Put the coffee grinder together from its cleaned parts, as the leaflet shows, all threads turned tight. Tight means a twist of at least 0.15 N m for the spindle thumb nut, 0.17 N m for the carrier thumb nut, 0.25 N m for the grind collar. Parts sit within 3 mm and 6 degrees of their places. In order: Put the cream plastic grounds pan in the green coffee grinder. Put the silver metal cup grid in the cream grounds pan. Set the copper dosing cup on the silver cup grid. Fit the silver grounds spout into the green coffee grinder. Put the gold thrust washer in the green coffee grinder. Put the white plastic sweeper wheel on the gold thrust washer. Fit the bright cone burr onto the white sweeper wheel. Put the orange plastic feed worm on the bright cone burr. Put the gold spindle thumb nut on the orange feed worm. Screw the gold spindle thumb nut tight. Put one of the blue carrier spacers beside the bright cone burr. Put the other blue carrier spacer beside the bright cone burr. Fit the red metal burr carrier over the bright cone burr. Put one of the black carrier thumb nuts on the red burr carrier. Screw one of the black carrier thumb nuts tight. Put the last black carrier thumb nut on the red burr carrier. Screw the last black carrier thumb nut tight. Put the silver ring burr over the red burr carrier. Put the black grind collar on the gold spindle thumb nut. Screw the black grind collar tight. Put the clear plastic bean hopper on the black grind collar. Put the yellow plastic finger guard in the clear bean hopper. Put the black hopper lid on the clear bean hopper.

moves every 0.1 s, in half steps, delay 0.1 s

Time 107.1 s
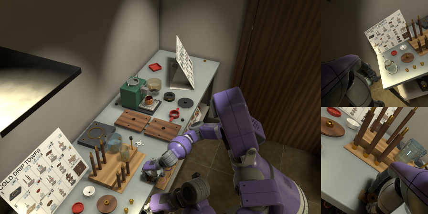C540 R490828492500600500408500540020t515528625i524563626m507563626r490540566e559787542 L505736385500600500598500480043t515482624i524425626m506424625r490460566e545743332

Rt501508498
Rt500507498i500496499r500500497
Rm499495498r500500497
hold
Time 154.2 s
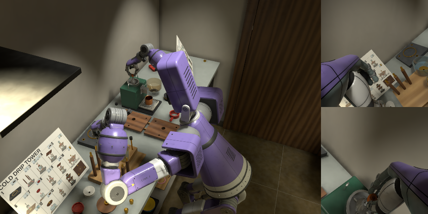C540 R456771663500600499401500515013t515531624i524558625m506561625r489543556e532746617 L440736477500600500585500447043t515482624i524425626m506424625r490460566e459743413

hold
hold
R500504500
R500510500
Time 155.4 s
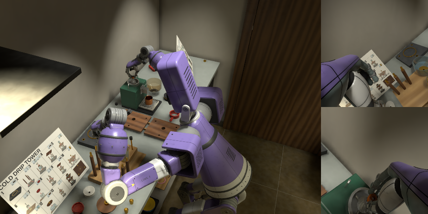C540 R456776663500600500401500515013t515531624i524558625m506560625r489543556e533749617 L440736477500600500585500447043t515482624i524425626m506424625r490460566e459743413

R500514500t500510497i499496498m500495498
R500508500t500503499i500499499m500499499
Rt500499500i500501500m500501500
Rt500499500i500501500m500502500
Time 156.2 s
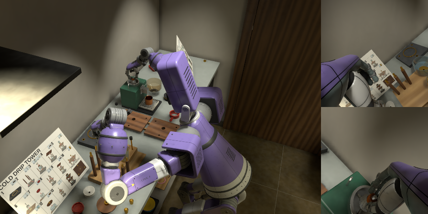C540 R456777663500600500401500515021t515527624i524562625m506564625r489543556e534750617 L440736477500600500585500447043t515482624i524425626m506424625r490460566e459743413

Rt500499500r501497506
Rm501501500r501498506
R500498500r501499505
R500486500r500500504
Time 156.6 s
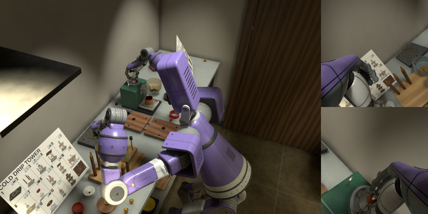C540 R456777663500600500401500515026t515526624i524567625m506567625r490540563e534750617 L440736477500600500585500447043t515482624i524425626m506424625r490460566e459743413

R500472500
R500460500
R500456500r500500501
R500462500
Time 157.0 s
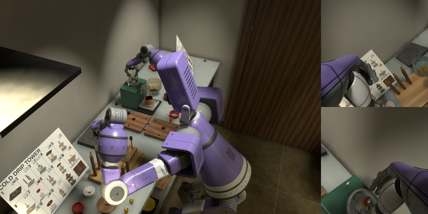C540 R456770663500600500401500515026t515526624i524567625m507567625r490540566e532745617 L440736477500600500585500447043t515482624i524425626m506424625r490460566e459743413

R500472500
R500486500
hold
hold
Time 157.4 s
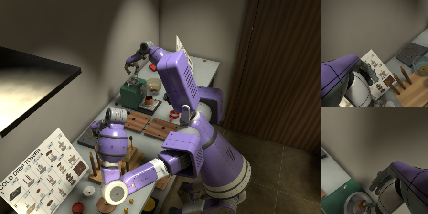C540 R456766663500600500401500515026t515526624i524567625m507567625r490540566e531743617 L440736477500600500585500447043t515482624i524425626m506424625r490460566e459743413

R500476500t500497500i499503500m500504500
R500450500t500494500i499505500m500506500
R498428498t500495500
R500424500
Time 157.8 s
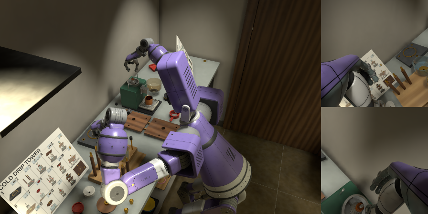C540 R456754663500600500401500515036t515521624i523572625m507573625r490540566e528736615 L440736477500600500585500447043t515482624i524425626m506424625r490460566e459743413

R500436500
R500452500
R500476500
R500492500
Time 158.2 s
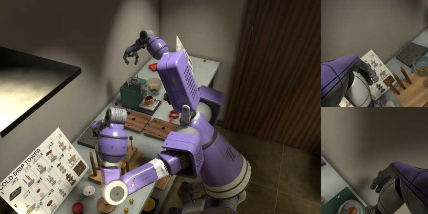C540 R456746663500600500401500515037t515521624i523572625m507573625r490540566e525726612 L440736477500600500585500447043t515482624i524425626m506424625r490460566e459743413

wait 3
B500499500
B500497499
B501494497
B501491496
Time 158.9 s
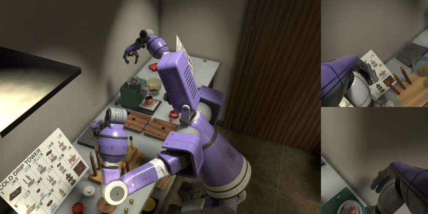C540 R457746664500600500401500515037t515521624i523572625m507573625r490540566e525726613 L440736478500600501585500447043t515482624i524425626m506424625r490460566e459743415

B502488496
B502485495
B503483493
B503481492
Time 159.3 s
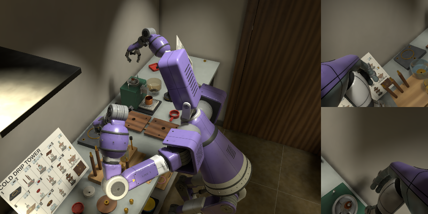C540 R461746671500600500401500517037t515521624i523572625m507573625r490540566e529726620 L442736485500600500584500446043t515482624i524425626m506424625r490460566e459743423

B503478492
B504476491
B504475490
B504472489
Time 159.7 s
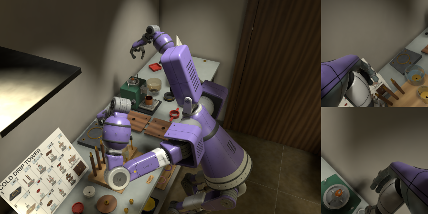C540 R468746683500600500402500520037t515521624i523572625m507573625r490540566e535726630 L444736498500600500582500443043t515482624i524425626m506424625r490460566e460743435

B504470489
B505469489
B505467488
B505465486
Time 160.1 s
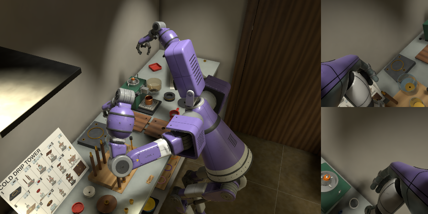C540 R478746699500600500403500523037t515521624i523572625m507573625r490540566e544726645 L448736515500600501580500441043t515482624i524425626m506424625r490460566e462743452

B506464486
B506462486
B506462486
B506461485
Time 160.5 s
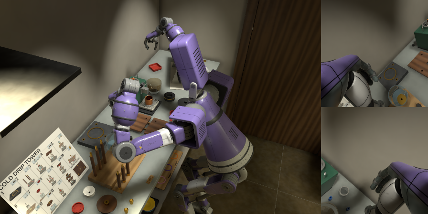C540 R491746718500600500404500527037t515521624i523572625m507573625r490540566e554726661 L453736535500600500578500437043t515482624i524425626m506424625r490460566e464743472

B506461485
B506460485
B506460485
B505460484
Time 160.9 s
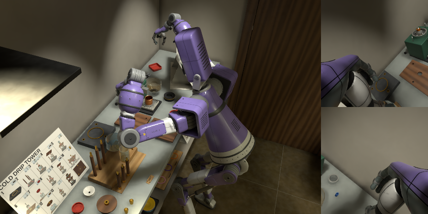C540 R506746738500600500405500531037t515521624i523572625m507573625r490540566e567726678 L460736557500600500575500434043t515482624i524425626m506424625r490460566e468743494

B505460484
B506460485
B506461485
B506462485
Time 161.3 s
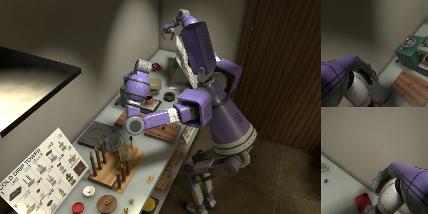C540 R522746757500600500407500536037t515521624i523572625m507573625r490540566e580726694 L468736579500600500572500430043t515482624i524425626m506424625r490460566e473743515

B506463486
B506464487
B505464487
B505465487
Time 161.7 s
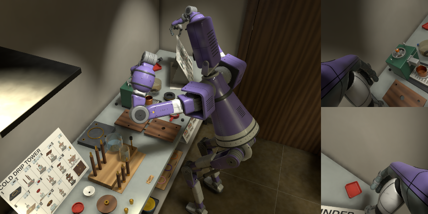C540 R538746774500600500408500540037t515521624i523572625m507573625r490540566e593726709 L476736598500600500569500427043t515482624i524425626m506424625r490460566e478743535

B505468487
B505470488
B504471489
B504473490
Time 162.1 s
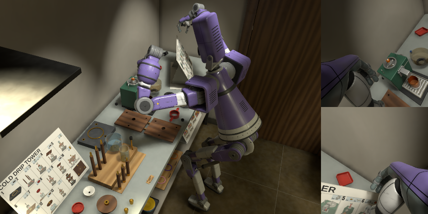C540 R552746789500600500410500543037t515521624i523572625m507573625r490540566e604726721 L483736615500600500566500425043t515482624i524425626m506424625r490460566e484743551

B504475490
B504477491
B503479492
B503481493
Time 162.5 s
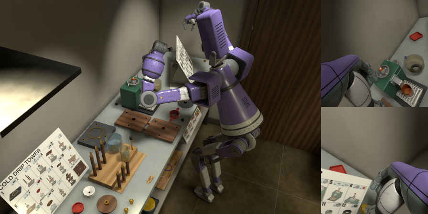C540 R565746801500600500411500546037t515521624i523572625m507573625r490540566e613726730 L490736629500600500563500423043t515482624i524425626m506424625r490460566e488743563

B502484494
B502487495
B502489496
B502492497
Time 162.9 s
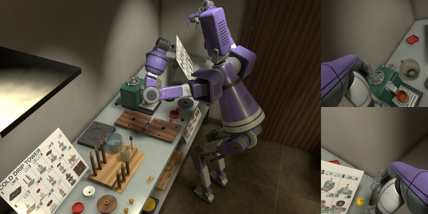C540 R571746806500600500412500547037t515521624i523572625m507573625r490540566e619726735 L494736636500600500562500422043t515482624i524425626m506424625r490460566e491743570

B501495498
B500497499
hold
hold
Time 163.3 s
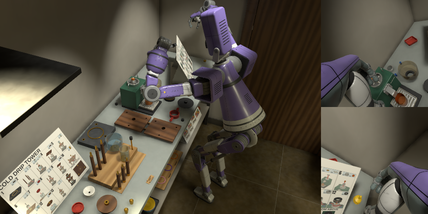C540 R573746808500600500412500548037t515521624i523572625m507573625r490540566e620726736 L495736638500600500562500421043t515482624i524425626m506424625r490460566e491743572

hold
hold
R512522501500502500500
R526546500502504500500
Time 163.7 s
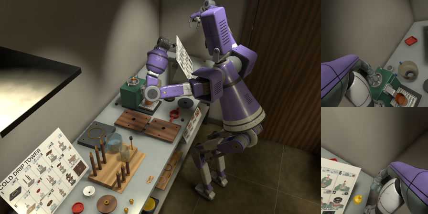C540 R574748808500600500412500548037t515521624i523572625m507573625r490540566e622729737 L495736638500600501562500421043t515482624i524425626m506424625r490460566e491743572

R540570501504506498500
R548584500504508498500
R550590500502508498500
R550592500502508498500
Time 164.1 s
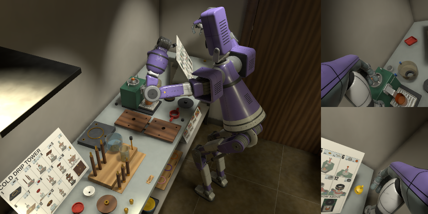C540 R583765808502600503415500553037t515521624i523572625m507573625r490540566e638746738 L495736638500600501562500421043t515482624i524425626m506424625r490460566e491743572

R550592500504508500500
R552590500504508500500
R552592500502508498500e567530480
R548590500502508498500
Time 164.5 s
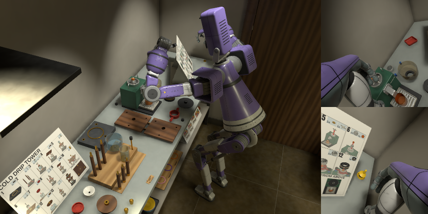C540 R595785808504600505419500558037t515521624i523572625m507573625r490540566e653756734 L495736638500600501562500421043t515482624i524425626m506424625r490460566e491743572

R542592503502508498500
R537594505502506498500
R525594510
R515586511502502500500
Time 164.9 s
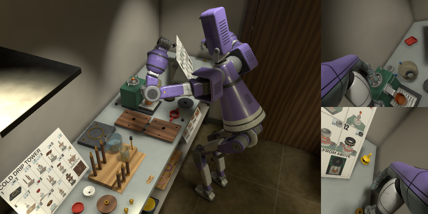C540 R603805809506600507421500562037t515521624i523572625m507573625r490540566e660762731 L495736638500600501562500421043t515482624i524425626m506424625r490460566e491743572

R507568509
R503548508
R500524504
hold
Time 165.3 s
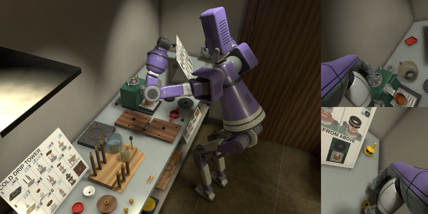C540 R604816811506600507422500562037t515521624i523572625m507573625r490540566e658766730 L495736638500600500562500421043t515482624i524425626m506424625r490460566e491743572

hold
hold
hold
R505514512
R508530521
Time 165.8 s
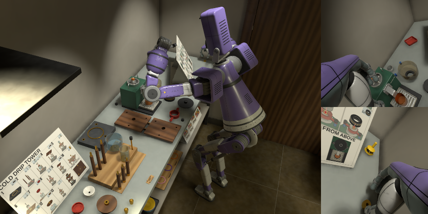C540 R604817812506600507422500562037t515521624i523572625m507573625r490540566e657766730 L495736638500600501562500421043t515482624i524425626m506424625r490460566e491743572

R505540518
R505544510t500503500i500499500m500498500
R502542506t500505500i500497500m500495500
R500534502t500505500
